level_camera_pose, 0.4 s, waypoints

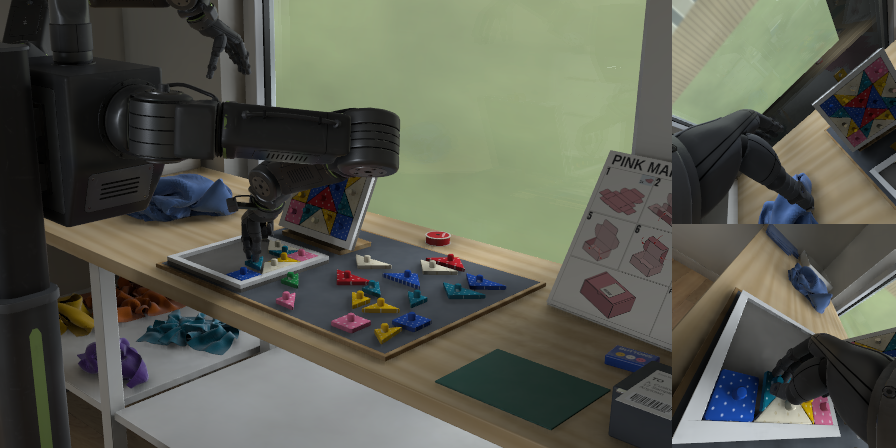R -159 573 1665, 0 100 0, -37 0 93, 6, tips 12 28 105, 20 47 105, 5 47 105, -8 35 49, -18 34 45. L -227 260 1938, 0 100 0, -71 0 -71, 81, tips 13 10 103, 18 -89 104, 3 -90 105, -11 -90 102, -24 -88 86. Base. Camera 624, 0 29 96, 100 0 0
R460643666500600500463500593006t500500500i500500500m500500500r500500500l500500500 L443565735500600500429500429081t500500500i500500500m500500500r500500500l500500500 B500500500

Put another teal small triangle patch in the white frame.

R461646664500600500463500593000t500506499i499498499m500496498 L443565734500600500429500429081
